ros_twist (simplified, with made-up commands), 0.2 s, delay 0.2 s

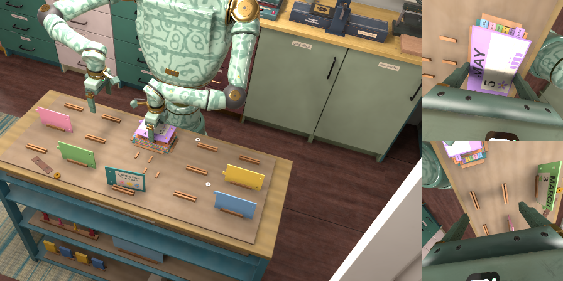R 379 -198 188, 0 0 -100, 100 0 0, 110. L 335 13 67, -2 1 -100, -100 0 2, 94. Base. Camera 1346 463 1166, -68 -15 -72, -31 95 10

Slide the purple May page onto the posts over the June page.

right_twist: {linear: {x: 0.000, y: 0.000, z: 0.000}, angular: {x: 0.00, y: 0.00, z: 0.00}}
right_gripper: {position: 0.110}
left_twist: {linear: {x: -0.003, y: 0.002, z: -0.029}, angular: {x: 0.00, y: 0.00, z: 0.00}}
left_gripper: {position: 0.110}
cmd_vel: {linear: {x: 0.000, y: 0.000}, angular: {z: 0.00}}
